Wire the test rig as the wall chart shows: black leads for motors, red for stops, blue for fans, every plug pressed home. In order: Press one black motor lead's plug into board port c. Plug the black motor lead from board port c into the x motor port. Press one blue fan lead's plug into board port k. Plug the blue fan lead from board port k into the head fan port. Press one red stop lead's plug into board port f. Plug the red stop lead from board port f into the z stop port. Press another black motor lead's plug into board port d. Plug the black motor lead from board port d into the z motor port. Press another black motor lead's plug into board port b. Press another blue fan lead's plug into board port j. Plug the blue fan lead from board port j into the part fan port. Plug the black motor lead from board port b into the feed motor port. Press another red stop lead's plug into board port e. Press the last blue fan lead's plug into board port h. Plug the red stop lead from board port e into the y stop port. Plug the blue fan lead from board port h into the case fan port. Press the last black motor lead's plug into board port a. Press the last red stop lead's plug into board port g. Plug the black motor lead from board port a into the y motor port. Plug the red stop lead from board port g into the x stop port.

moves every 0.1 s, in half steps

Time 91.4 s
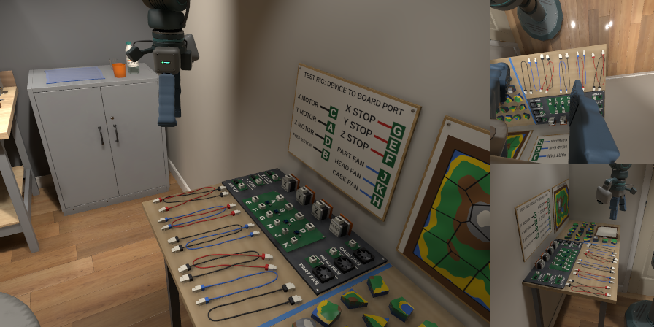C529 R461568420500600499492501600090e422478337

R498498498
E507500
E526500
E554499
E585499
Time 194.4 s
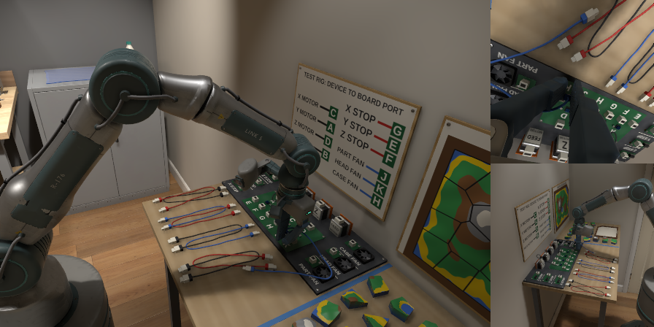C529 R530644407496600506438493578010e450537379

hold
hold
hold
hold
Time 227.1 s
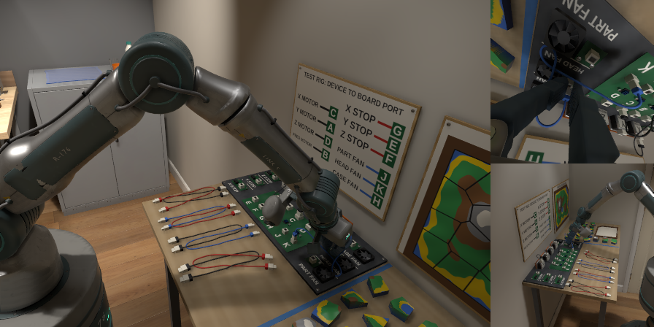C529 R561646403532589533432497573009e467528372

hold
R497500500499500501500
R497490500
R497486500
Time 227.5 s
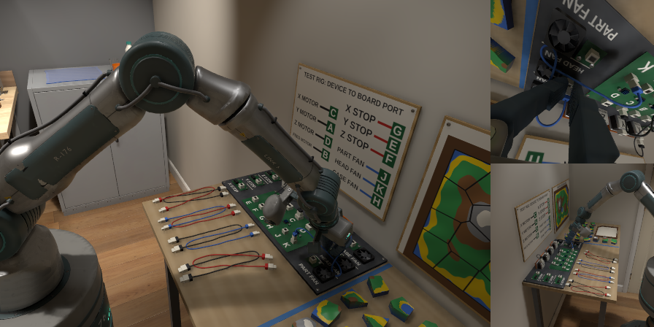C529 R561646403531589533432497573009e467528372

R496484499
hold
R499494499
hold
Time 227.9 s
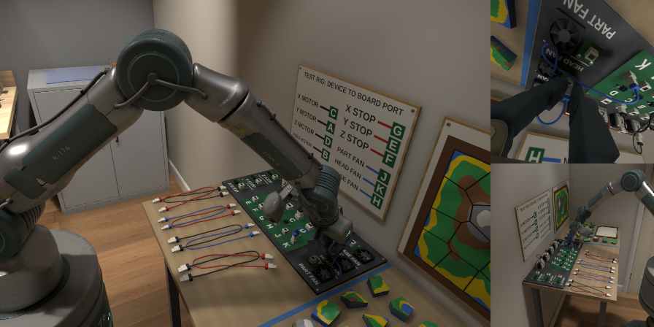C529 R561644403531589533432497573009e466527372

hold
hold
R496496499501500501500
R496498496
R496502496501500501500
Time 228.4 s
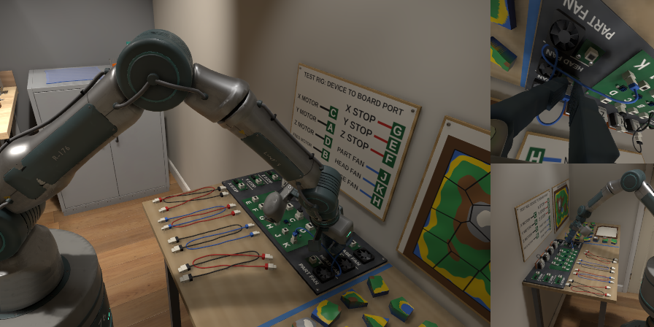C529 R560644403531589533432496573009e466527371

R497506497
R497506500
R500504500
R499504501
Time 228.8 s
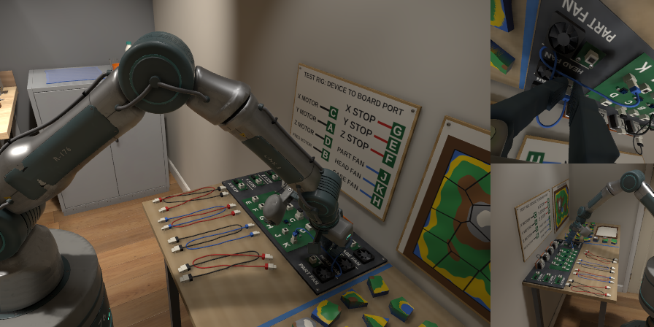C529 R560646403530589534432496573009e467528371

R499504499
R499506499
R499506499
R499506499
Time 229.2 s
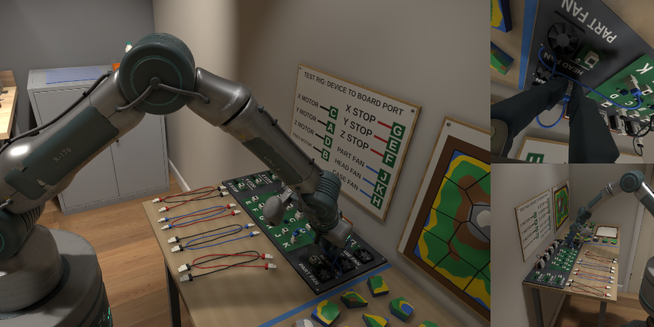C529 R560647403531589534432496573009e467529371

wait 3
R499506499
R499508499
R499510499
R499512499
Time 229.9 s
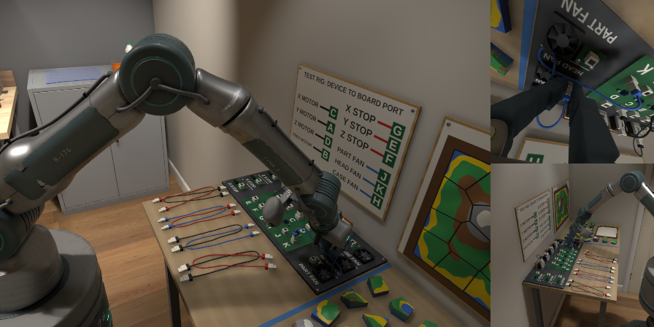C529 R560647403531589534432496573009e467529371

hold
hold
hold
hold
R499510499497500503500
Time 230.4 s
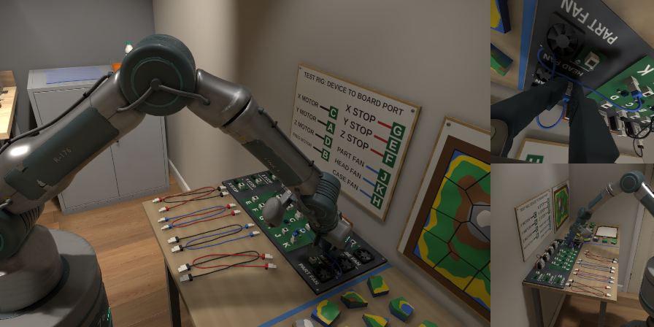C529 R560647403531589534432496573009e468529371

R499514499
R499520499497500503500
R500524500497500503500
R500526500
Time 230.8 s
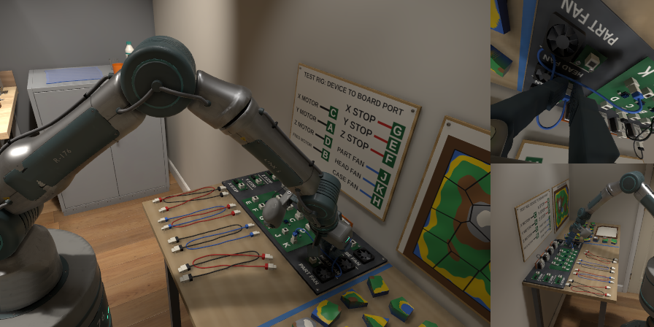C529 R560648403530589533431496573009e468530372

R500528500
hold
hold
hold
R497512500
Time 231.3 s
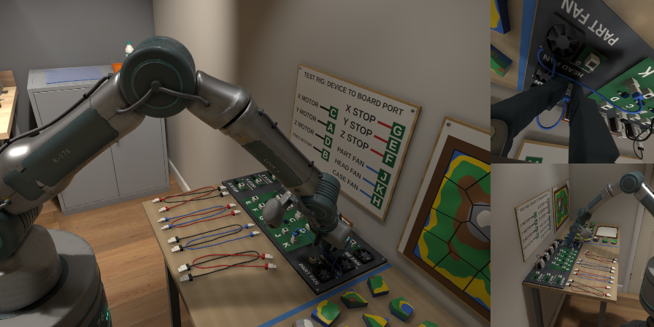C529 R560648403531589534431496573009e468530372

R496498499497500503500
R496494499499500501500
R496494499500500500510
R496494499500500500506
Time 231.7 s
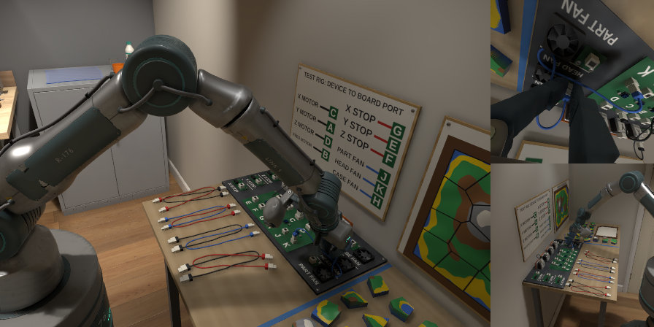C529 R560648403530590533431496573009e468529372

hold
hold
hold
R497494500
R496490501
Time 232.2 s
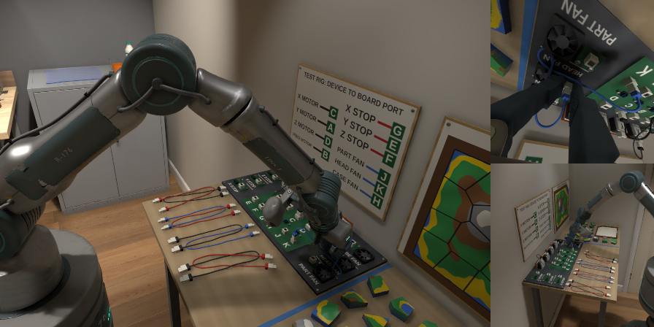C529 R560647403530590533431496573015e467529372

R493476498
R489462494499498499500
R486444488487488496500
R483434486472476494500
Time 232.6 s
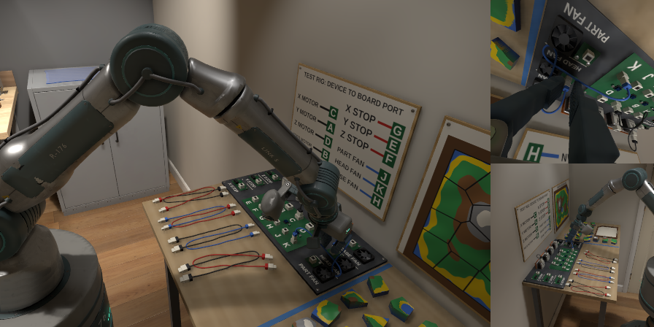C529 R558641401530590531429499570015e463524371

R480434486459466490500
R480440486453460487514
R480450486449458487500
R480460490447458487500
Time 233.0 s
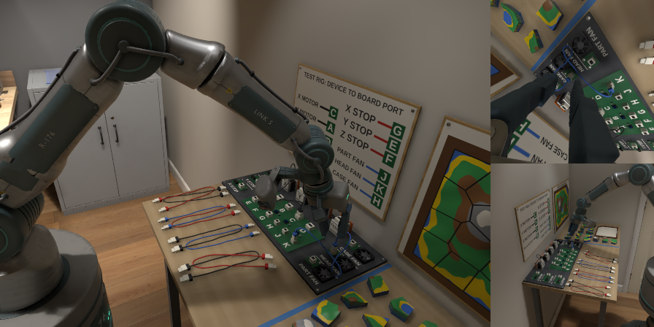C529 R555628398532594511414524545029e455517375

R479470494449456487500
R480474493449456486500
R476482493448458486500
R475486497449458487500
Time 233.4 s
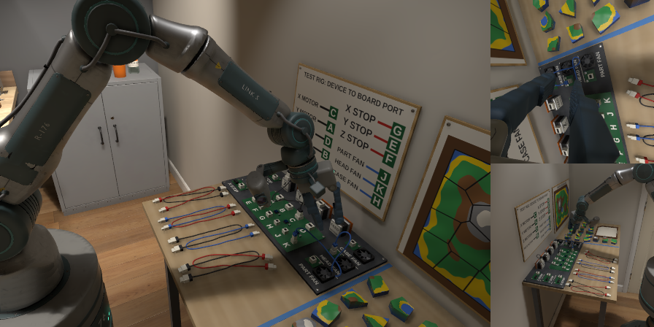C529 R551623397542590489409542504029e448513380

R472492497450458487500
R472494498448458486500
R468500498447458486500
R466502499448456487500
